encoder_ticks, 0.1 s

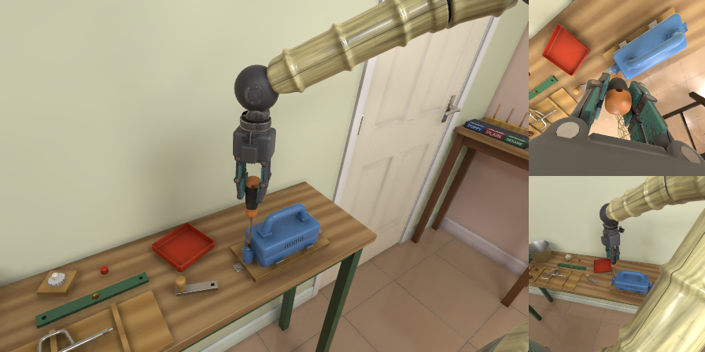R joints 146 28 33 113 -47 -60 97, 658 -158 1106, -2 0 -100, -77 -64 1, 33. Torso joints 644. Base. Camera 191 196 1514, 65 -54 -53, -60 -80 7
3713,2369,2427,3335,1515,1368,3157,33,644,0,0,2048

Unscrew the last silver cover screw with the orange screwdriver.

3714,2369,2427,3336,1515,1368,3155,0,644,0,0,2048
